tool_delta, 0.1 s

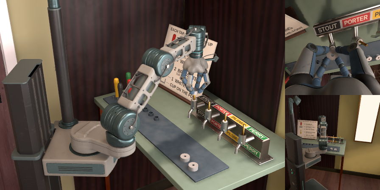R 219 829 1635, 0 100 0, -51 0 -86, 32, tips 0 -25 157, 25 0 156, 0 25 157, -25 0 156. Base. Camera 1011, -1 46 89, 100 2 0

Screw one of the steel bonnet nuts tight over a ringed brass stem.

R500500505500500500486t500508496i486500494m500486494r514500493 B500500500
